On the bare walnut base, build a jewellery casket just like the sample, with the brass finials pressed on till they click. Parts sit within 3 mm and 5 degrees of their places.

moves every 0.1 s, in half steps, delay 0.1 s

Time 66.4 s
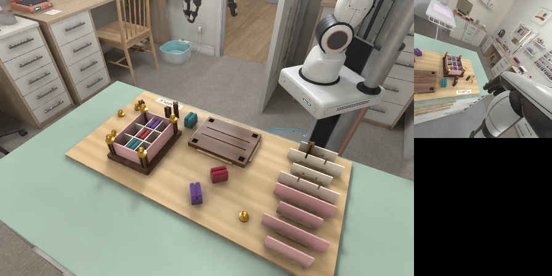C545 R505579486500600500406500466136t521485675i530648677m506649678r482650673l460647646e637510489

hold
R500504500
R500518500e500518500
R500536500e500536500
R502546501e500544500
R502548501e500542500
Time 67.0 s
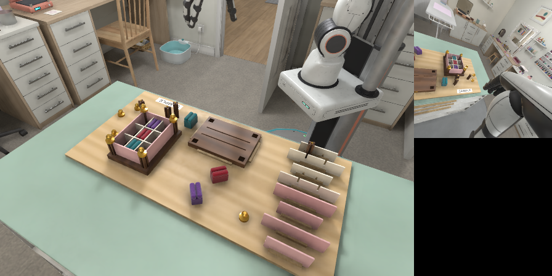C545 R505586486501600500406501466136t521485675i530648677m506649678r482650673l460647646e637516489

R500544500e500540500
R500540500e500540500
R502532501e500540500
R502516501e502532501
hold
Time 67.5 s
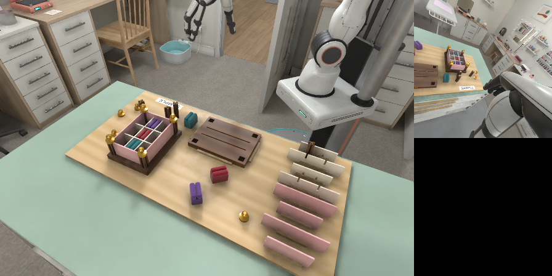C545 R505596486500600500406500466136t521485675i530648677m506649678r482650673l460647646e637526489

R500498500
hold
hold
hold
Ri499500500m500496500
Ri497500500m500472496r500482502l500495503
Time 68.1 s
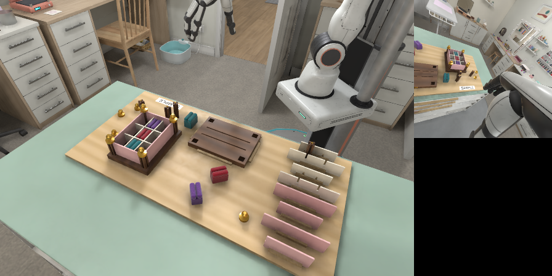C545 R505596486500600500406500466136t521485675i530648677m506648678r482650673l460647646e637526489

Ri494500500m501433475r500445491l503462510
Ri493500499m503422441r502414454l509421491
Rm503446436r504429429l510415450
Rm502480455r503465438l506449434
Rr501494466l501488450
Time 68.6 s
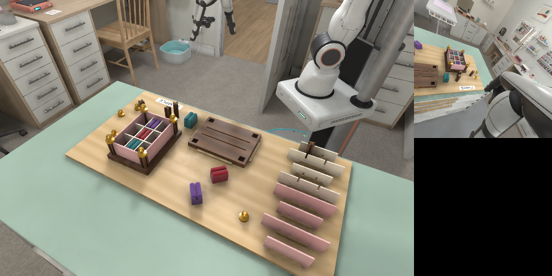C545 R505595486500600500406500466097t521484675i522643678m509563611r485556607l470553606e637526489

Rm500499495r500500488l500501483
Rt500501500i499501500r500501494l501502493
R496500495t500506501i499495500m500500499
R491500488500502500500t500511501i500490500
R486500480t500515501i500488500l500500499
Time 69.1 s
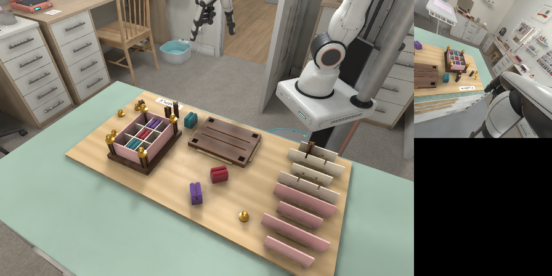C545 R504596484500600500406500466088t522490676i521637678m509562606r486557594l470556585e636526489

R483500477t500513501i500489500
R480504470500502500500t500512500i500488500
R477504464t500512500i500488500
R473506459499506502500t500511500i500489500
R469508457499508502500t500511500i500488495
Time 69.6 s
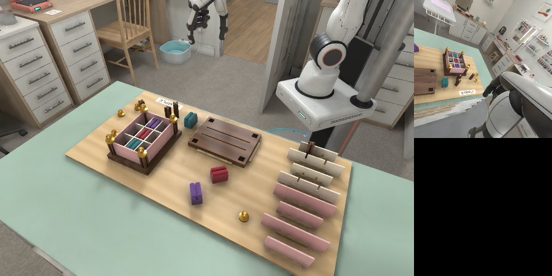C545 R498597476501600500405501469058t522511677i521619678m509562606r486557594l470555585e631526491

R467510453499510502500t500510499i500488488
R468512451499510502500t500509495i502488481
R466516450499512502500t500509490i502489484
R467516453499512502500t501509483i502490491
R469520454499514502500t500505489i501491497
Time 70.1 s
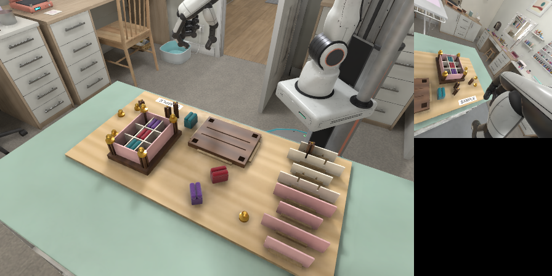C545 R489601463501600500402501479032t522527667i524598657m509562606r486557594l470555585e621525491

R469522454499514502500t500505489i500497499
R470526455499514502500t501508493i500497499
R470528455499514502500t502511495
R472530456501514503500t500501503i501496499m500500499r500500499
R473534459501516503500t499495502i500499500m501500500r500500499
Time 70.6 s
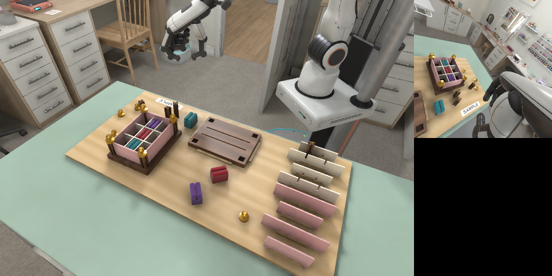C545 R480608450501600500400501493018t524538656i524593656m509562605r486557594l470555585e610526487

R474536462499516502500t500499499i500499500m500500501r501500500
R475540463499514502500t501501498i500499500m500500501r500500501
R480540467499512502500t501511495i501490496m500500497r500500498l501501498
R482542471499512502500t501506499i500499500m500501500r499500500l501500500
R483542477499510502500t501508498i501496499m500500499r500500499l500500499
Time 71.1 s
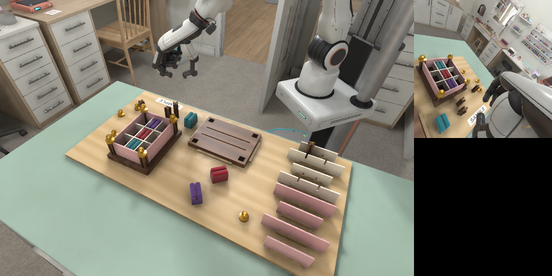C545 R473619441501600500400501506012t524541654i525587654m509562604r486557593l470556583e599529482

R488542481499508502500t500500501i499505502m500500502r500500501l500500501
R491540488502506501500
R494538490502506501500
R496534491499504502500t500499500
R499530497
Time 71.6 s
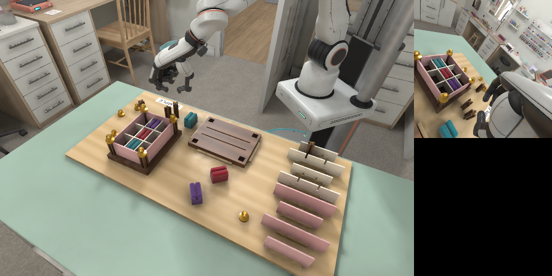C545 R470630436501600500401501512014t524541655i524592656m509562605r486557593l470556584e592531478

R500524500
R500520500
R502518501
R502514501
R502506501
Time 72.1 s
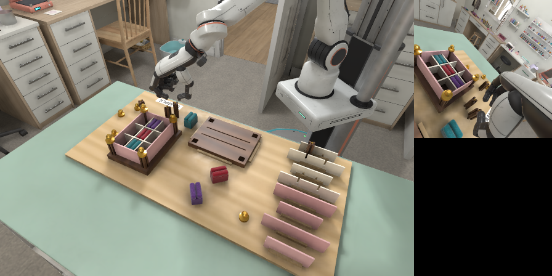C545 R470636436500600500401500512014t524541654i524592656m509562605r486557593l470556584e590532477

hold
hold
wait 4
R502496504
hold
hold
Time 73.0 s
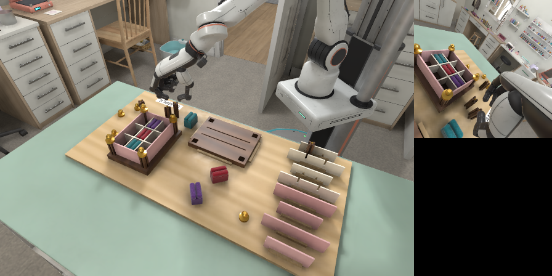C545 R470636436500600500401500512014t524541654i524592656m509562605r486557593l470556584e590532477

hold
R507508500500498500500
R511520497500494500500
R511530497500492500500
R509532501
R503524502
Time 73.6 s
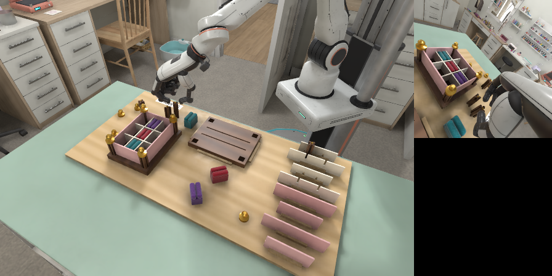C545 R472641436501600500400501508014t524541654i524592656m509562605r486557593l470556584e590532476

R502516501
R502508501
hold
hold
Rt500504500i500498500
Rt500506500i500495500
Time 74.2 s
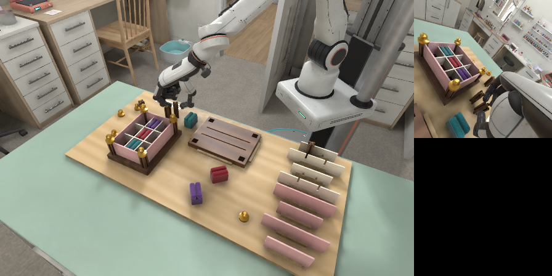C545 R472645436500600500400500508014t524541654i524592656m509562605r486557593l470556584e589533476

hold
Ri500495500
Ri500495500
Rt500501500
Rt500502500i500495500
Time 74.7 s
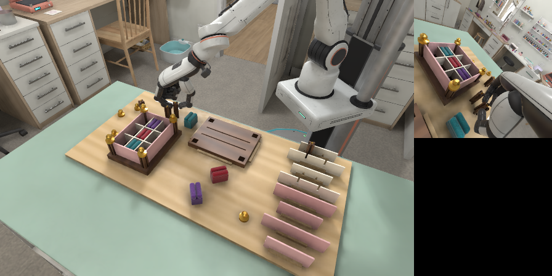C545 R472645436500600500400500508005t524547655i525585657m509562605r486557593l470556584e589533476

Rt500500499i500498499
Rt501504498i501495497m500500497r500500497l501500498
Rt502509496i502491495m500499495r500500496l501500496
Rt502510496i502491495r500500496
Rt501511496i502490496m500500495r500500496l501501496
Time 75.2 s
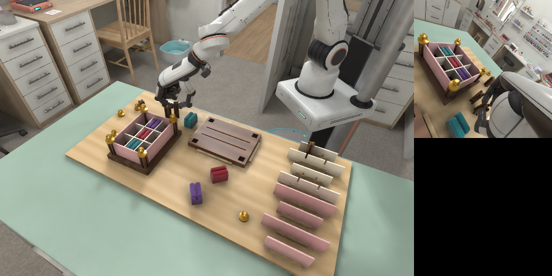C545 R472645436500600500400500508002t525548654i526583656m509561602r486557590l470556582e589533476

Rm500500495r500500496l501501496
Rr500501496
Rm500500496r500501496l500501497
R502496501m500500496r500501496l500501497
R503480502
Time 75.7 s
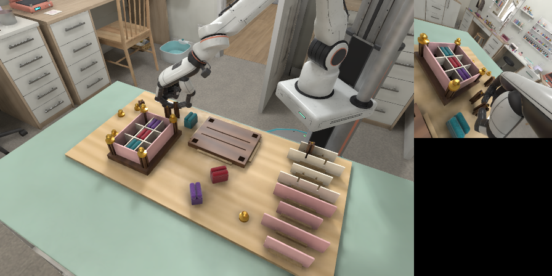C545 R472645436501600500400500508001t525549654i526583656m509561595r486558585l470557576e589533476

R506460501m500501496r499501497l500501497
R522444499497508498500
R538440494493516496500r499502498
R559452490491522492500m500502498l500501499
R571472488489528491500
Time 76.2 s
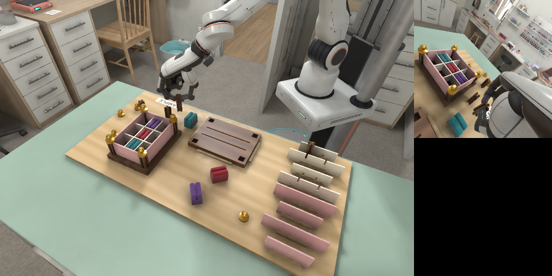C545 R478633434501600496401502516002t525549654i526583656m509562590r486559581l469559573e598529479

R574492487487532490500r500502499
R576504488487530490500
R569512489488528493500
R561518491488524493500
R552522493490520494500
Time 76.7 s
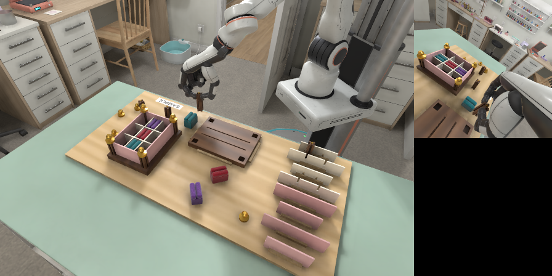C545 R497632430504598483410511542003t525549654i526583656m509564589r486561580l469560572e608527482

R541524496493516496500
R527524497496510495500
R513524498498504496500
R507516500499502497500
hold
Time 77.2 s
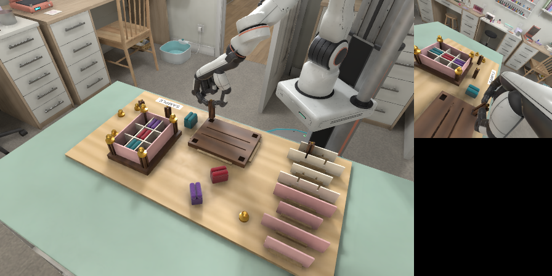C545 R505639428504597477415516551003t525549654i526583656m509564589r486561580l469560572e609526482

hold
hold
R499498502l501499503
hold
hold
Rl501499503
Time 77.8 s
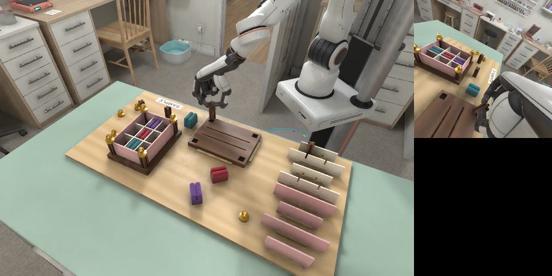C545 R505639428505597477415516551003t525549654i526583656m509564589r486561580l469559575e609526482

hold
hold
Rl502499502
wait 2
R501502498505498503500
R501506498511496504500
R501508498508496502500
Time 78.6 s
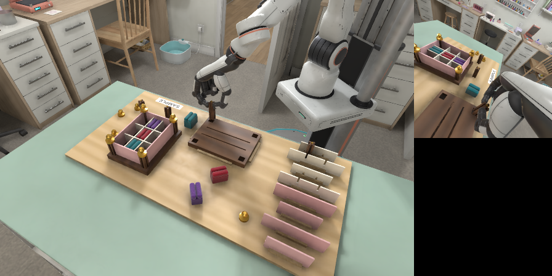C545 R505639428504598480415514550003t525549654i526583656m509564589r486561580l470557578e608527481

R499506502
R499504506
R500502507502500501500
R503504499513500505500
R507508488523500509500
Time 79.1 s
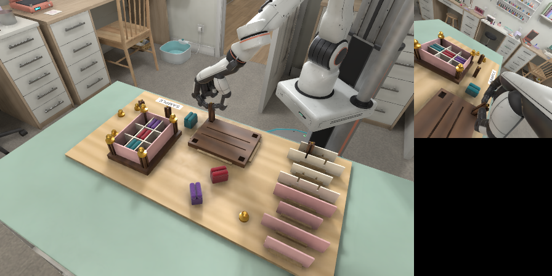C545 R504641429503599484414510550003t525549654i526583656m509564589r486561580l470557578e607527480

R506510482526500508500
R505512487522500506500
R505516491516500505500
R503512495510500503500
hold
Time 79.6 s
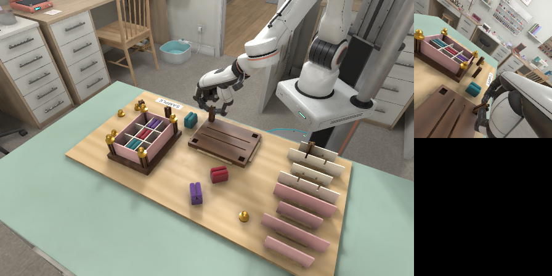C545 R505643426497600503414496550003t525549654i526583656m509564589r486561580l470557578e603529473

hold
hold
hold
hold
R500500504493488492500
R496498507486476485500
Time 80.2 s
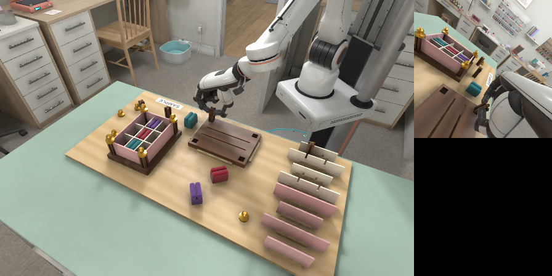C545 R505643426499600502412498548003t525549654i526583656m509564589r486561580l470557578e603529474

R494496510479472484500
R495494509479472484500
R493492508479472484500
R493492508481474485500
R494492506486482492500
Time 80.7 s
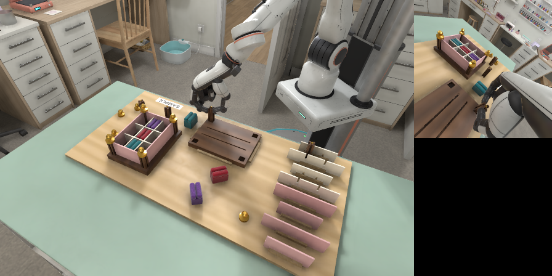C545 R504643427516598488404519523004t527548655i526583657m509564589r486561580l470557578e605527481

hold
hold
hold
hold
R499500502499498497500
R498504499500496496500
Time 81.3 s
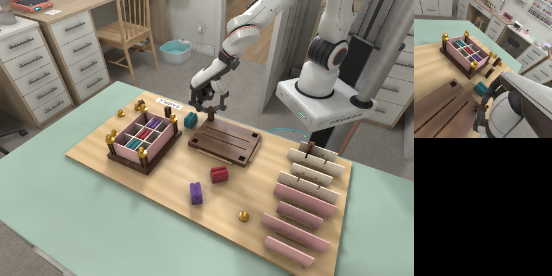C545 R504643427517598486404519520004t527548655i526583657m509564589r486561580l470557578e605527481

R500504500500496496500
hold
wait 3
Rt499506498i501495498l500499501
Rt500500501i500499500l500500501
Rt500499500i500501500l500501500
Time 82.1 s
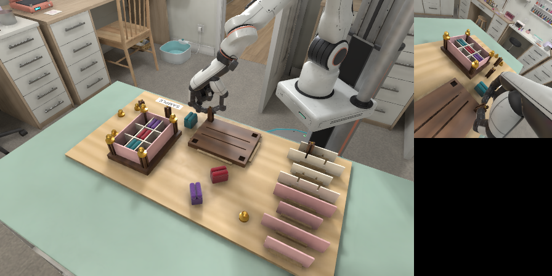C545 R504643427519597486404521519005t527547656i526583657m509564589r486561580l469556578e604527481

Rt500498500i500502500l501501500
Rt500498499i500503500
Rt500498499i500503500
Rt499494499i499507500m500498506r500497504l500499502
Rt498495500m500499508r500498504l501498504
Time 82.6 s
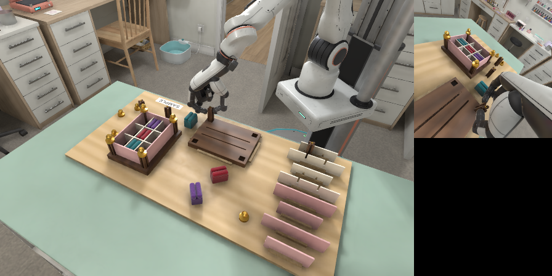C545 R504644427519597486404522518011t527543655i525588657m509563590r486561581l469557578e604527481

Rt498498500m500499508r500497509l501498504
Rt498500500m499500509r500500506l501499503
Rm499500508r500499504l501500502
Rm500500506r500500503l500500502
Rm500500503r500500503
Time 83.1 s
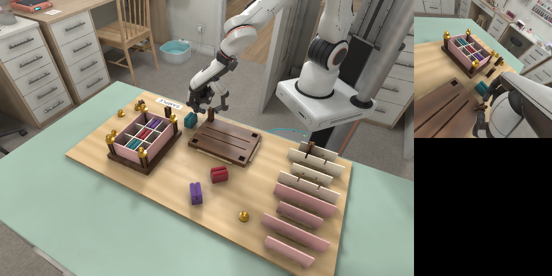C545 R504643427519597486404522518016t525540655i525592657m509562604r486558589l470555583e604527481

Rr500500503
Rr500500503
Rm500500501r500499502
hold
R501490503
R501474503
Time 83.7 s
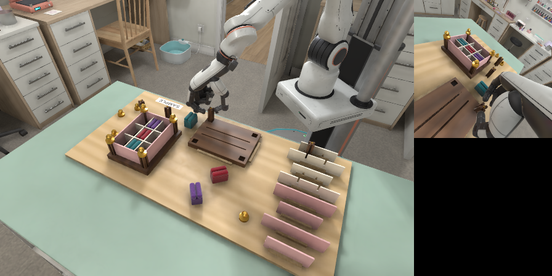C545 R504643427519597486404522518015t525540655i525592657m509562605r486557593l469555584e604527481

R495458501502502501500
R485450503503506502500
R466456503504512505500
R447470504505520507500
R433484505508524509500
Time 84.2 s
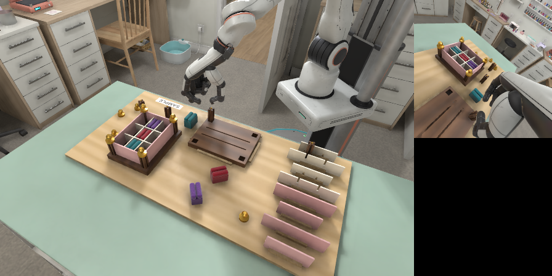C545 R496632428515598487406518528015t524540655i525592657m509562605r486557593l469555584e603528480

R426492504510526510500
R426498504510526510500
R431502504510526510500
R436506502511524509500
R442508501509522508500
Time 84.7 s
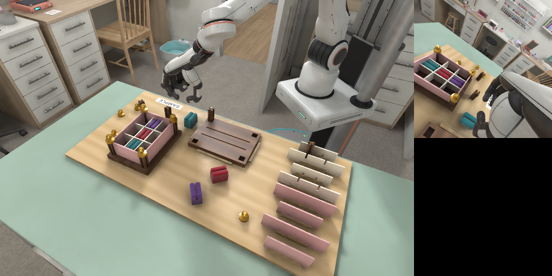C545 R476632429505600494414507551015t524540655i525592657m509562605r486557593l469555584e589534471

R452510503509518508500
R461512503508514507500
R471514502504510505500
R480516502502508504500
R489512503
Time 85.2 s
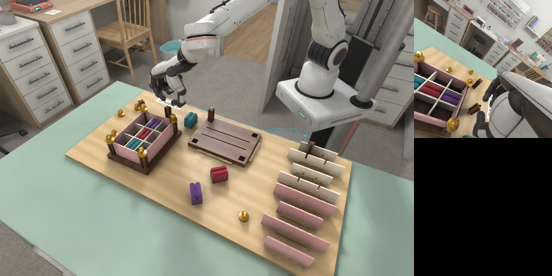C545 R466636430501600499421501562015t524540655i525592657m509562605r486557593l469555584e580540465

R497504501502502501500
hold
hold
hold
hold
R501502503500494500500
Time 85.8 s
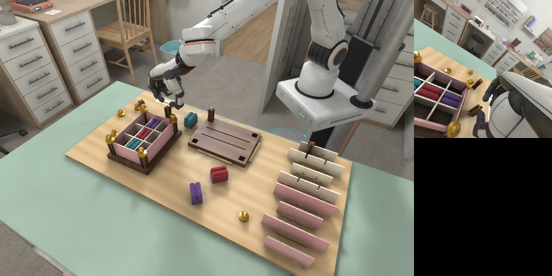C545 R466636430500600500422500562015t524540655i525592657m509562605r486557593l469555584e579541465

R500508504500490500500
R500512507499486502500
R500516507499484502500
R500522504500488500500
R501528503500490500500
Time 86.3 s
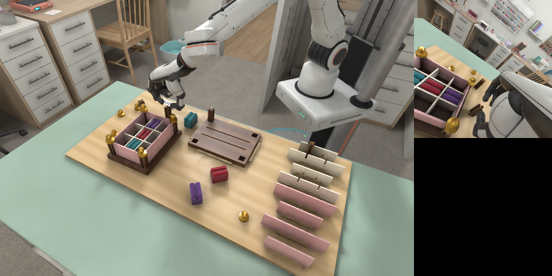C545 R465640431500600500415500553015t524540655i525592657m509562605r486557593l469555584e580540466

R501526503
R501516503
R501506503
R502500501
R502498501
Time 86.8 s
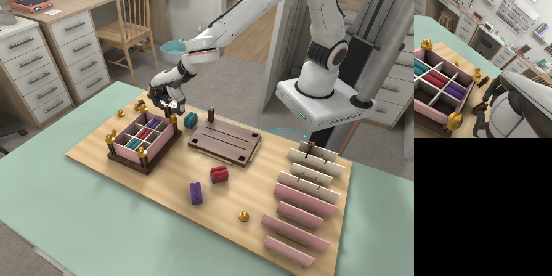C545 R465645431500600500414500551015t524540655i525592657m509562605r486557593l469555584e579540466

hold
Rt500503500i500497500
Rt500505500i500495500
Ri500495500
Rt500503500i501494500
Rt500502500i501494500
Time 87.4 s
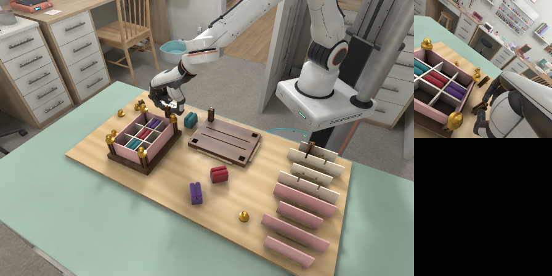C545 R465645431500600500414500551008t525545655i525587657m509562605r486557593l469555584e579540466

Rt500502500i501494500
Rt500503500i501494500
Rt500499499i500499499
Rt500503498i500496497m500500498r500500499l501501499
Rt501508496i501492495m500499495r500500496l501501497
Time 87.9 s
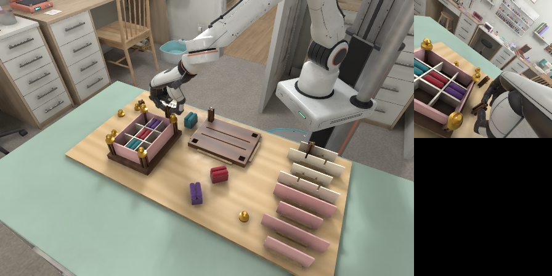C545 R465645431500600500414500551005t524546654i526582657m509562605r486557593l470555584e579540466

Rt501511496i502490495l501501496
Rt501510496m500500495r500500496l501501496
Rt501511496i502489495m500500495r500500496l501501496
Rr500500496
Rm500500496r500501496l500501497
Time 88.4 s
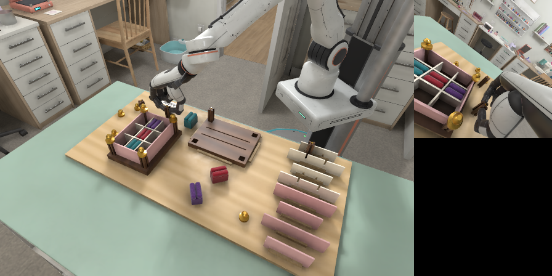C545 R465645431500600500414500551002t525548654i526581657m509561597r486557587l470557578e579540466

R502496501m500500496r499501496l500501497
R503482502
R507464500m500500496r499501496l500501497
R525452496497500501500
R547452490497500498500m500501497l500501498
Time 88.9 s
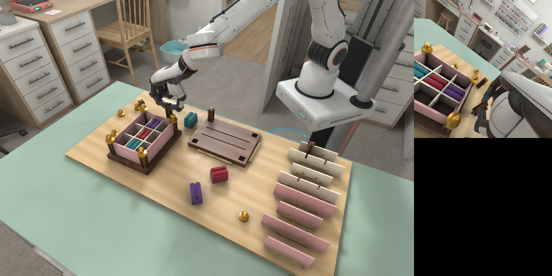C545 R467639430500600499414500551002t525548654i526581657m509562591r486558581l469559574e582538468

R567458483495498497500m500502498r500502498
R581466480494498499500
R591474479492500498500
R594478478493500496500
R594484478493498496500
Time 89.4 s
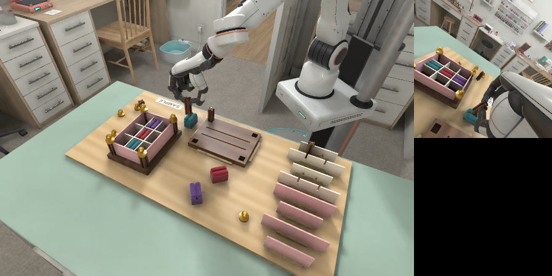C545 R489630424500600494413503550003t525548654i526581657m509564589r486560580l469559573e599530474

R595490479493498496500
R596494477493498496500
R597496475492498493500
R596500477492500493500
R595506479491500495500
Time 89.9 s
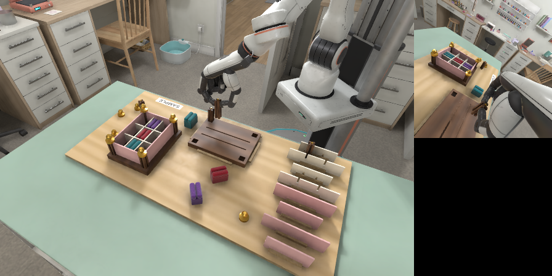C545 R514629417501599487413508548003t524548654i526581657m509564589r486560580l469559573e613526482

R594510478493498496500
R588514479494498494500
R575518481492498493500
R564522486491500495500
R550526490
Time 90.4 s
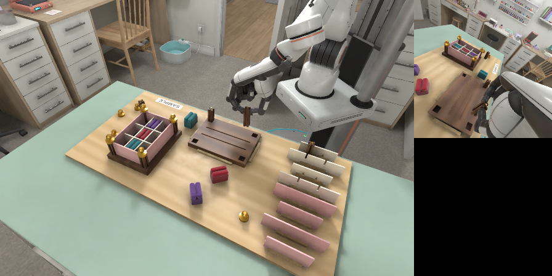C545 R536633411503598480413512547003t524548654i526581657m509564589r486560580l469559573e620525489

R537530491
R521528496
R507522500
R502514501
hold
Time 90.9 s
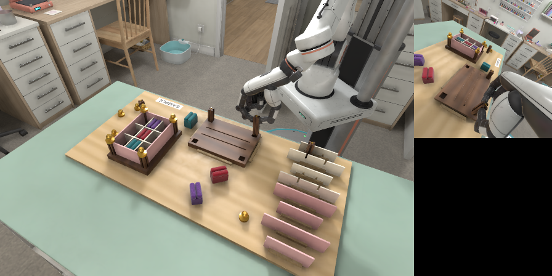C545 R541640409504598480413513547003t524548654i526581657m509564589r486560580l469559573e620525488

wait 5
R499500502
hold
R499498502
hold
Rt502511496r500501499l501499503
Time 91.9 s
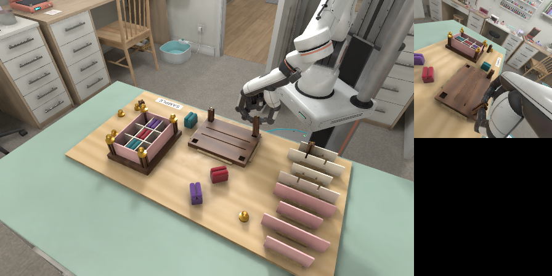C545 R541640409504598479413514547003t524548654i526581657m509564589r486560580l469559573e620525488

hold
hold
Rl501500503
hold
Rl502499502
Rl502499502
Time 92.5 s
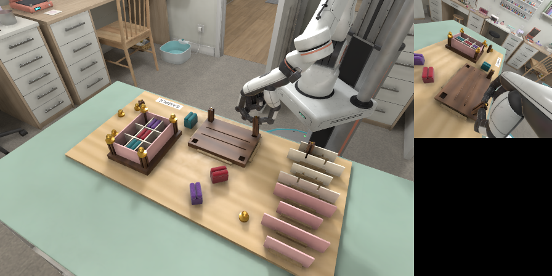C545 R541640409504598479413514547003t525548654i526581657m509564589r486561579l470557577e620525488

hold
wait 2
R499502502504500500500
R499504502508500502500
R501506503
R500506504502500501500
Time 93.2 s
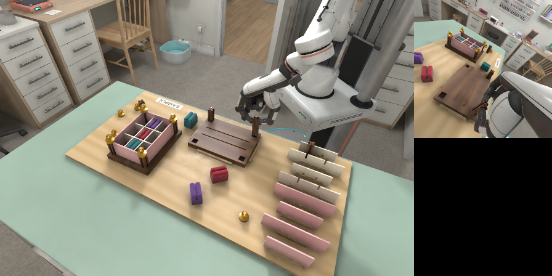C545 R541640409503598483413511548003t525548654i526581657m509564589r486561579l470557578e619525486

R499506506
R499504506503500499500
R503504499514500504500
R504504489523500509500
R505508484525500510500
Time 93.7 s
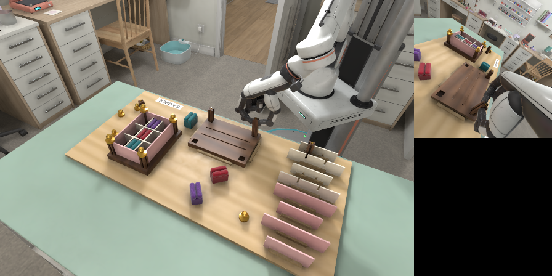C545 R541642409501600492413504548003t525548654i526581657m509564589r486561579l470557578e616526481

R504510489521500508500
R502510492514500504500
R502508497508500502500
R500504500
hold
